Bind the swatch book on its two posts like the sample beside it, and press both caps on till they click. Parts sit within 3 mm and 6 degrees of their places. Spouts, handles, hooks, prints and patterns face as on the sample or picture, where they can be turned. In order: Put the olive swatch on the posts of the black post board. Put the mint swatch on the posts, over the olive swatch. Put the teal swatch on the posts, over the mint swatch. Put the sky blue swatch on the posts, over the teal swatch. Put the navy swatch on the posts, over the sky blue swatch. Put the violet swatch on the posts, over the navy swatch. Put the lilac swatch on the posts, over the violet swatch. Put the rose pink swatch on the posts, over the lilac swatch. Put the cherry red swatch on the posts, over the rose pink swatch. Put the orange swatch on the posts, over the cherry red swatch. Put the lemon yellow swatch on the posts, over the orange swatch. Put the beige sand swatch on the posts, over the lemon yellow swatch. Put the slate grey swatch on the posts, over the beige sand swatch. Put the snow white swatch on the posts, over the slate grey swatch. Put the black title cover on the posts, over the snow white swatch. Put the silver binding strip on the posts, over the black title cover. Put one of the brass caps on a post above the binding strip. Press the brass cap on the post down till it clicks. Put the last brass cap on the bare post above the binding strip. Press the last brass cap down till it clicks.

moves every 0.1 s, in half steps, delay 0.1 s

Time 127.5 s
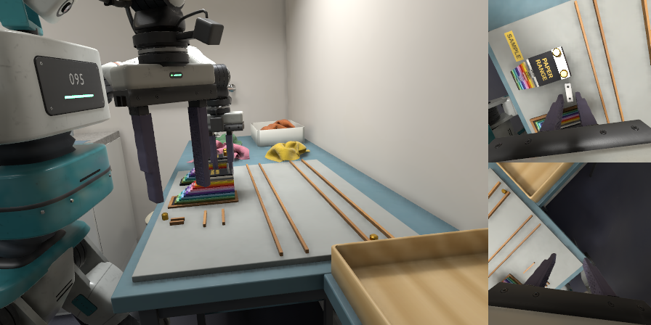C515 R474537351500600500428500431068e441468283 L481562449500600500600500492030e447472512

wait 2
L499522502
L497544505
L498540503e507512500
L499524502e504502498
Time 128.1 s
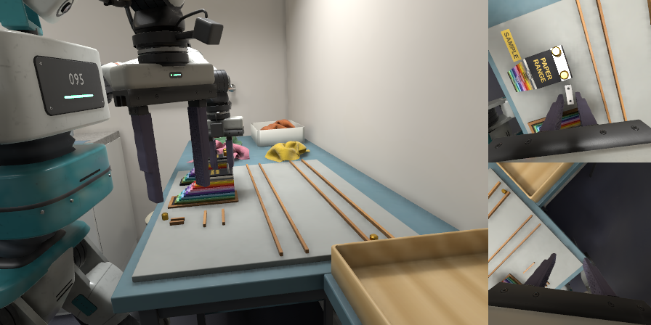C515 R474537351500600500428500431068e441468283 L481566449500600500600500492030e448474511

L500512500
L500506500
hold
hold
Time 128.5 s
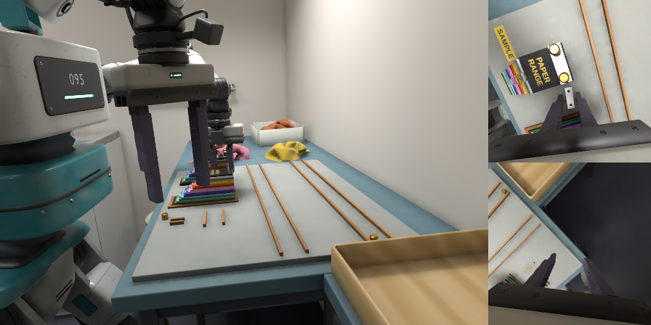C515 R474537351500600500428500431068e441468283 L481571449500600500600500492030e449475511

L500502500500500500479
hold
hold
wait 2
L503502499
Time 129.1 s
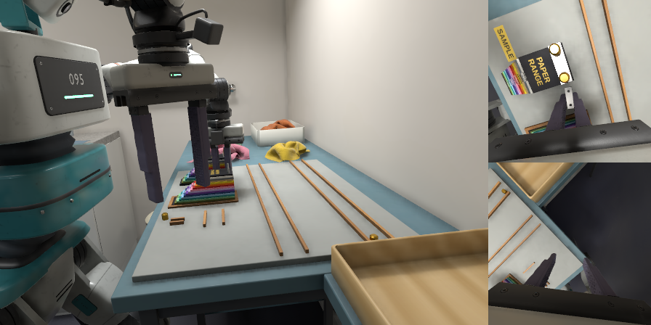C515 R474537351500600500428500431068e441468283 L481571449500600500600500492017e449475511

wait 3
L500478500
L500450500
L501422498
L501408491500498500500
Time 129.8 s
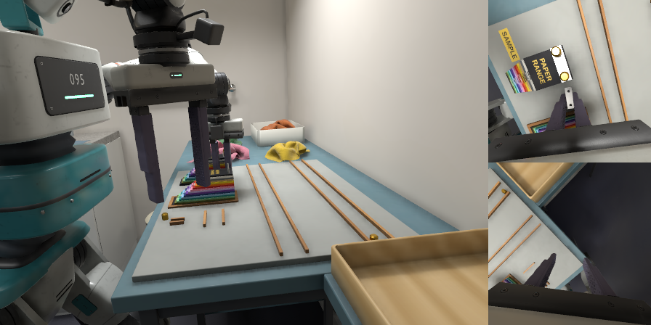C515 R474537351500600500428500431068e441468283 L481565449500600500600500492017e447473512

L495414464499492502500
L490434434499488502500e520454453
L488464414502484501500e536454433
L488488407500482500500
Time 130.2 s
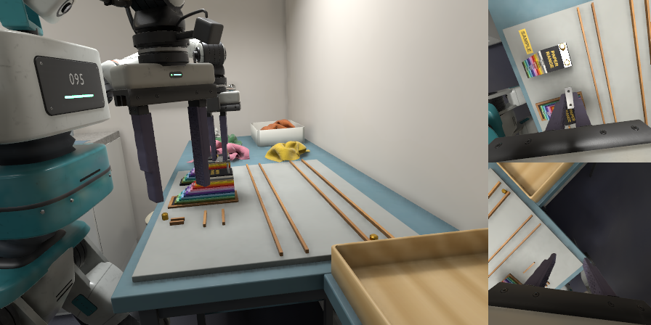C515 R474537351500600500428500431068e441468284 L480547441500600500600500497017e447464507

L489500420498486499500
L491502442498490499500
L495500471
L500500493
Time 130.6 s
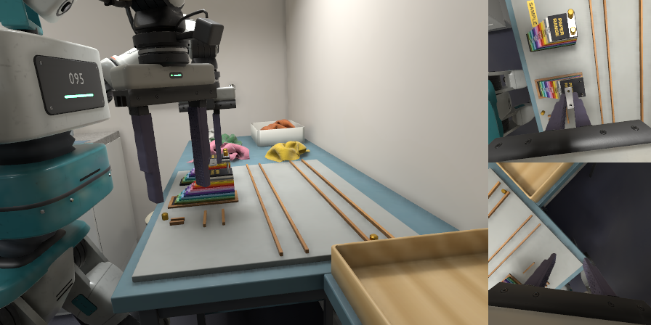C515 R474537351500600500428500431068e441468284 L477546424500600501600500508017e455459493

hold
L500500500499500502500
L500500500
hold
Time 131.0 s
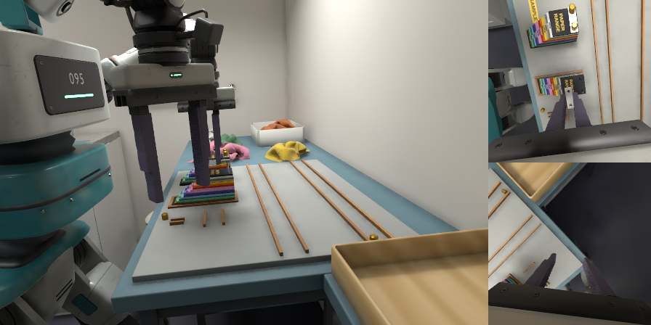C515 R474537351500600500428500431068e441468283 L477546423500600500600500509017e455459492

hold
L516502512
L532504525
L538506529
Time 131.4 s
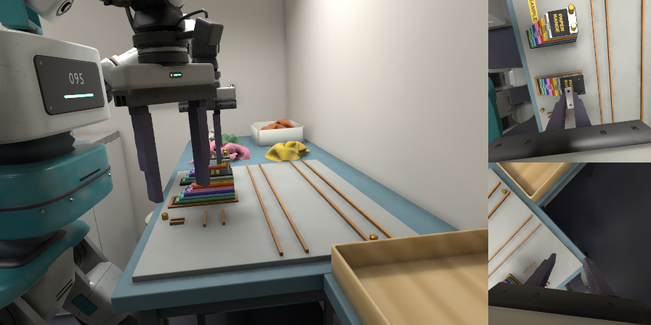C515 R474537351500600500428500431068e441468283 L479546424500600500600500509017e455460493

L537506528501500498500
L523508517
L507510504
L500512500
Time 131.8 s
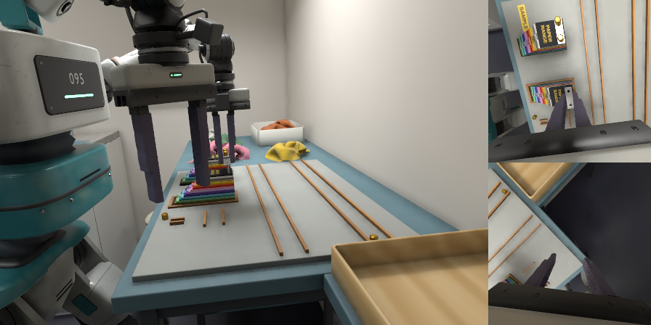C515 R474537351500600500428500431068e441468283 L486547430500600500600500508017e455462496

L500516500
L500518500
L500516500
L500512500
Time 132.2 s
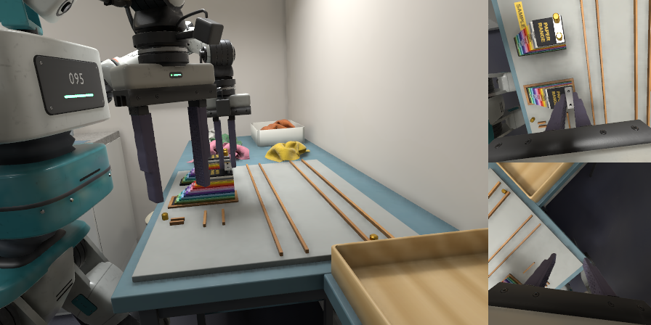C515 R474537351500600500428500431068e441468283 L486551430500600500600500509017e456463496

L500506500500500500513
L500502500
hold
hold
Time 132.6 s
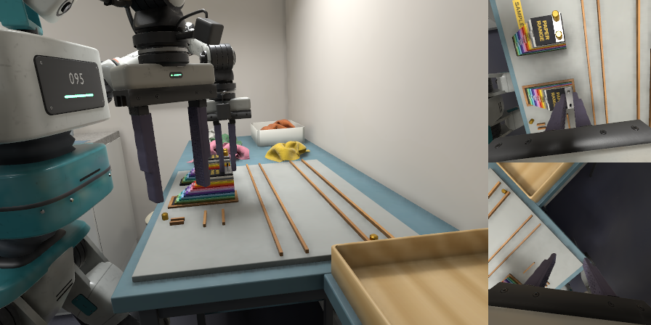C515 R474537351500600500428500431068e441468283 L486552430500600500600500509025e456464495

hold
hold
R492510521500498500460 L500480504
R481520545500496500460 L500460514
R470530566498496499460 L505454544
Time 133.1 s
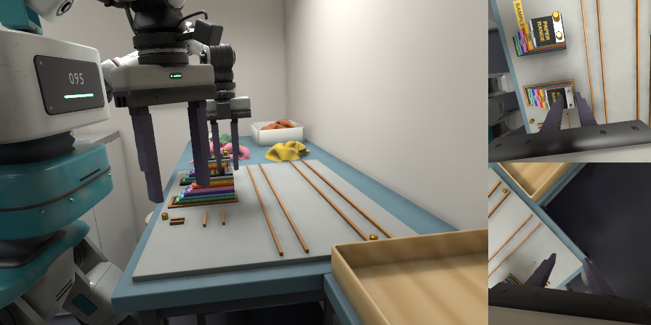C515 R473538353500600500428500431068e442467284 L486551430500600500600500508030e456464496

R462540582500496500500e548486563 L509460572
R458542592502494501463 L511472592
R459542595502494501500 L511482599e449512562
R460544593500494500500 L512486600e448514557
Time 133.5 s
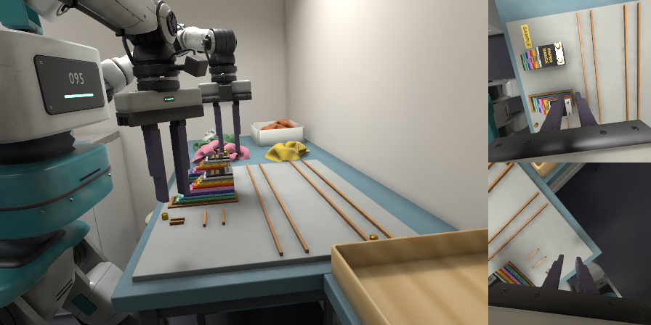C515 R465546370500600500431500428028e452465298 L488542444500600500600500509030e447464507

R458544592500494500500 L512486600
R458542592502494501500 L512486597
R462538587503494499500 L511486592
R471532569503496499500 L508490574
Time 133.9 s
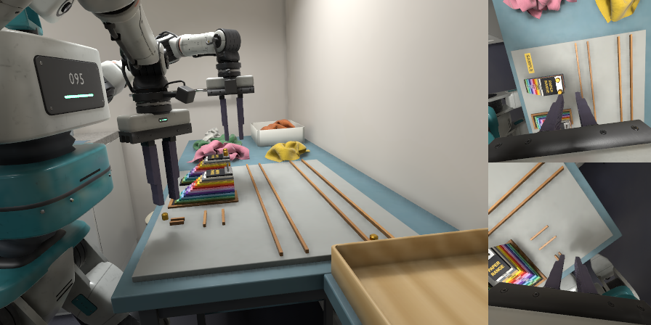C515 R457555388500600499434499425025e463466320 L490539464500600500600500508030e436468519

R479522548e510506556 L506494551
R489512524502498501500 L504496524
hold
R500500500
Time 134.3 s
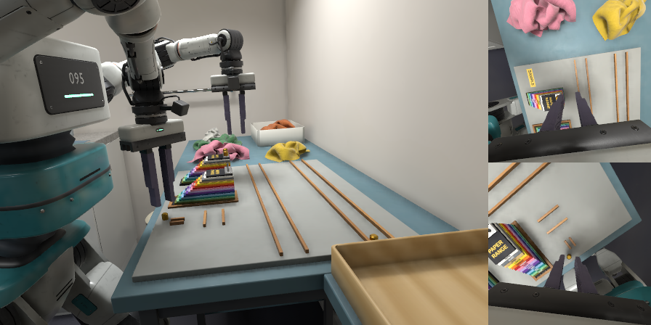C515 R451561402500600499436499423025e465468334 L491537479500600500600500508030e431471523

hold
hold
hold
R499524502 L500500500
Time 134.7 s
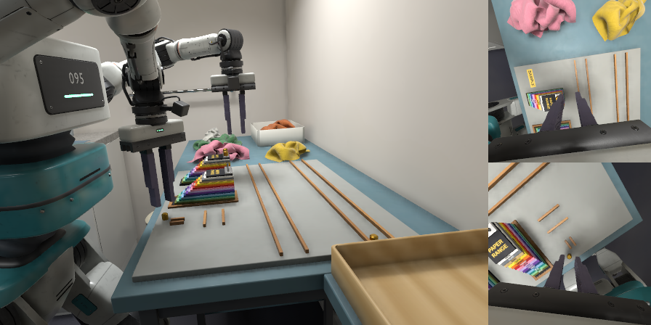C515 R451561402500600500436499423025e465468334 L491537478500600500600500509030e431471523

R498544503501500498500
R498538503
R500524500
R500514500
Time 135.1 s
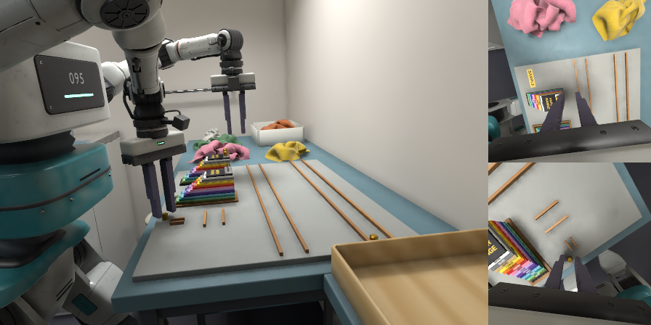C515 R450568403500600500436500423025e467471336 L491537479500600500600500509030e431471523

R500508500
hold
hold
R500498500500500500474
hold
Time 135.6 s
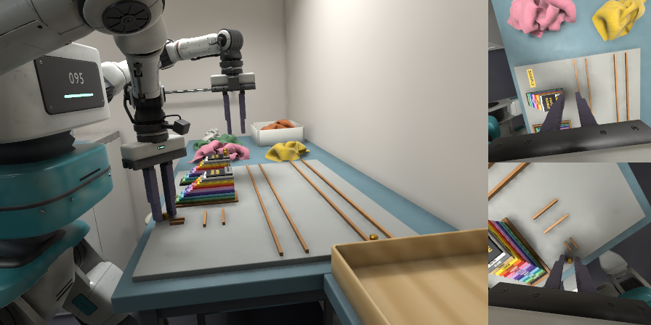C515 R450570403500600500436500423025e467472336 L491537478500600500600500509030e431471523

R502500501
hold
hold
hold
hold
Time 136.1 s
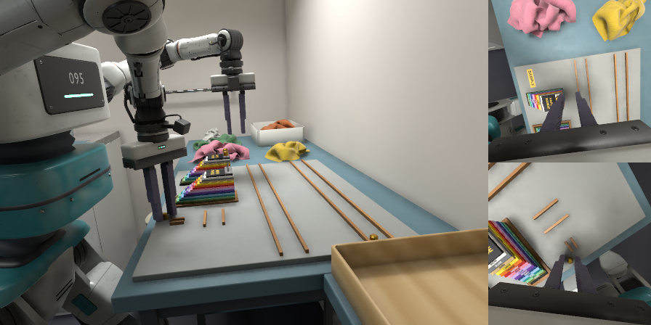C515 R451570403500600500436500423025e467472336 L491537479500600500600500509030e431471523

hold
hold
hold
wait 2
R503478502
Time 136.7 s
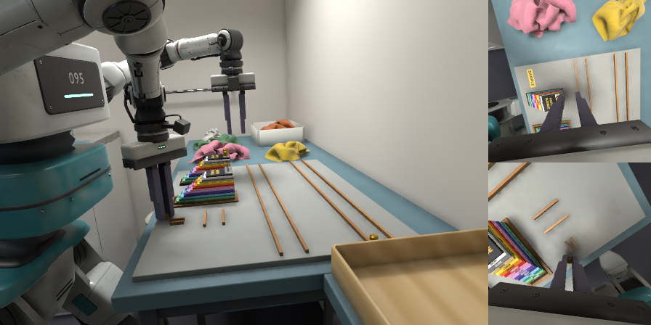C515 R451570403500600500436500423013e467472336 L491537479500600500600500509030e431471523

R513458506
R536448518
R559444530
R572448539
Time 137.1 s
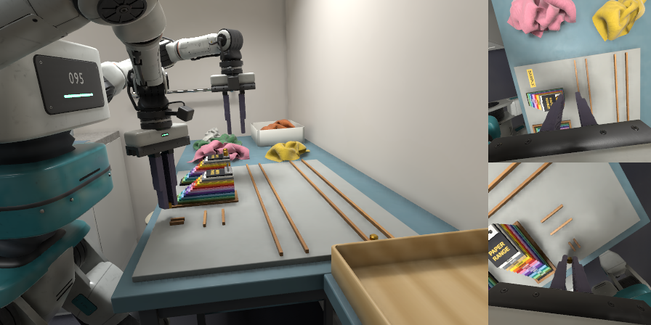C515 R454562405500600500436500423013e466470335 L491537478500600500600500509030e431471523

R579454543
R581456544
R582454542e496496540
R580456541e494496546
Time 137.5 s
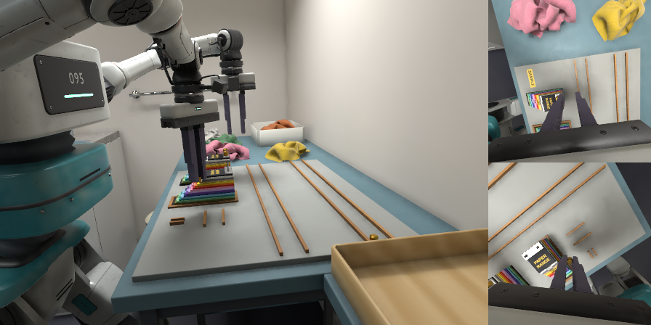C515 R472551414499600500436499423013e466470341 L491537479500600500600500509030e431471523

R574460540
R555484530
R534508517
R517512506
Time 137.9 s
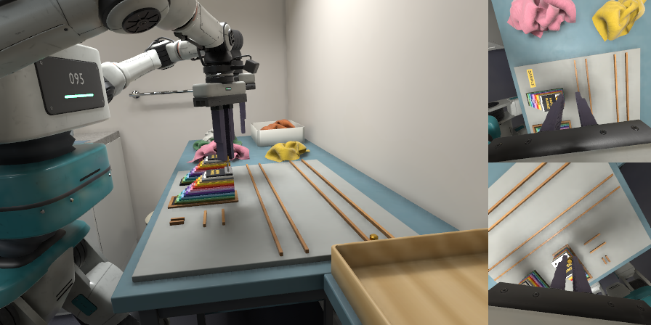C515 R487544422499600500436499423013e465470351 L491537479500600500600500509030e431471523

hold
hold
hold
hold
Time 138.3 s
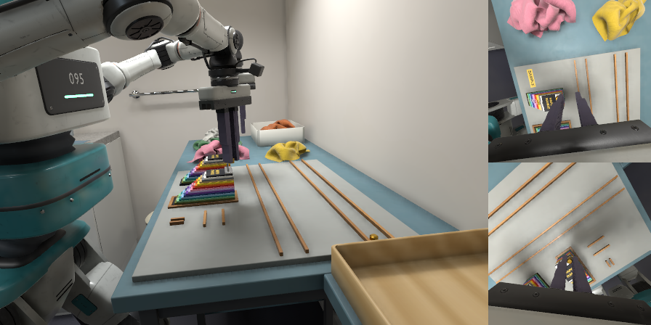C515 R489545423500600500436500423013e465471352 L491537478500600500600500509030e431471523

R491504506
R483508513
R485508509
R493510503
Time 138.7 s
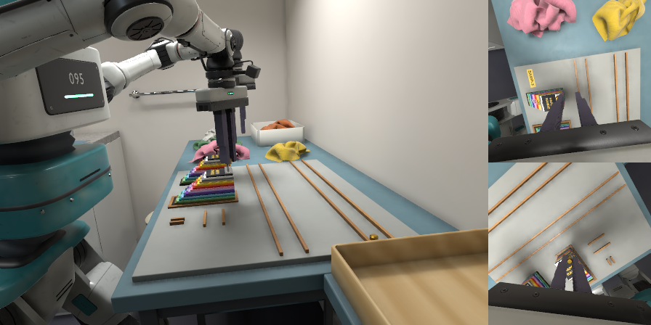C515 R487546425500600500436500423013e465472353 L491537479500600500600500509030e431471523

R500512500
R502514501
R500512500
R500510500500500500510
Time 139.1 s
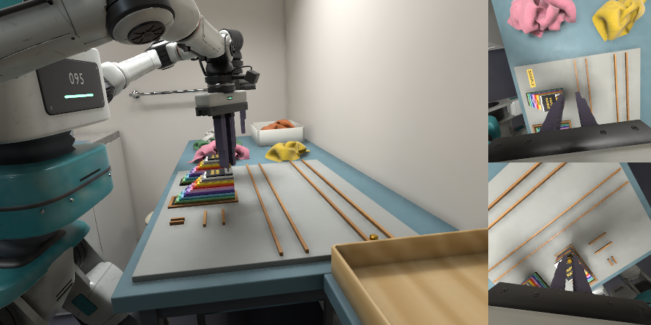C515 R486549425500600500436500423013e466473353 L491537479500600500600500509030e431471523

R500506500
hold
hold
R500500500
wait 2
R500484500
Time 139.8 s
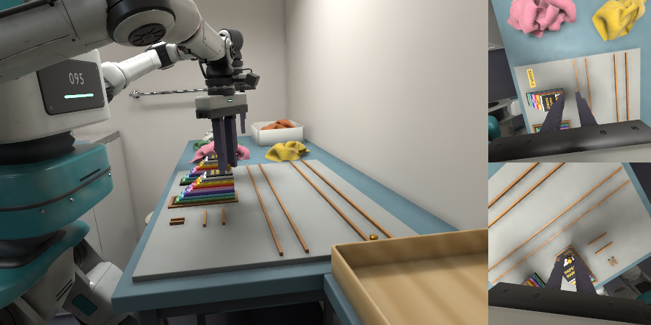C515 R486550425500600500436500423023e466473353 L491537479500600500600500509030e431471523

R500470500
hold
hold
hold
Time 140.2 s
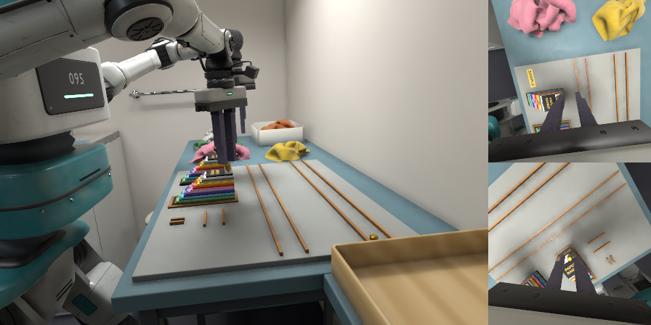C515 R486546425500600500436500423023e465472353 L491537479500600500600500509030e431471523

R500500500500500500477
hold
hold
hold
hold
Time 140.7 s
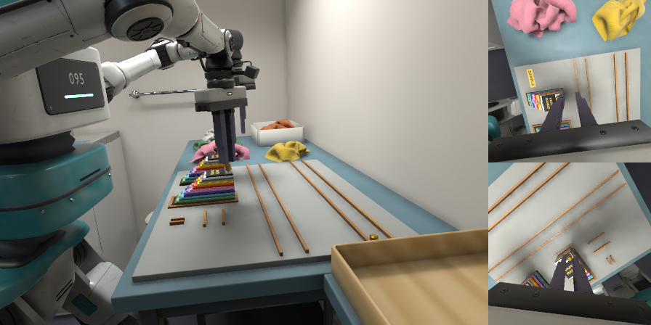C515 R486546425500600500436500423015e465472353 L491537479500600500600500509030e431471523

hold
R500504500
R500508500
R500512500
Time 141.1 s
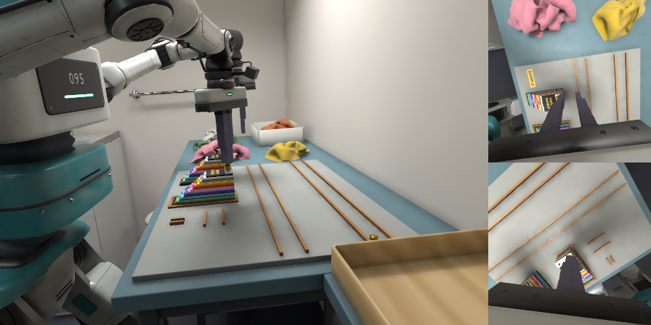C515 R486547425500600500436500423000e465472353 L491537479500600500600500509030e431471523

R500514500
R500516500
R500522500
R500528500
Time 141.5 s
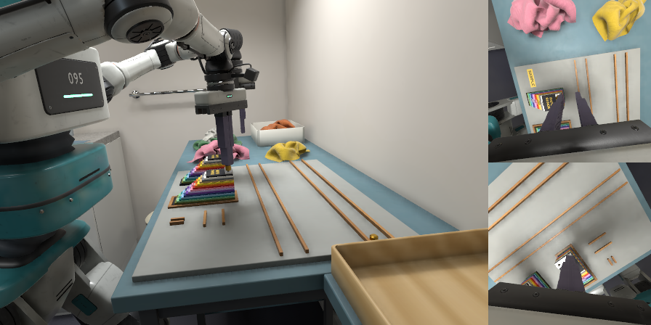C515 R486547425501600500436501423000e466472353 L491537478500600500600500509030e431471523

R500532500
R500534500
hold
hold
R500508500499500502521 L504502517
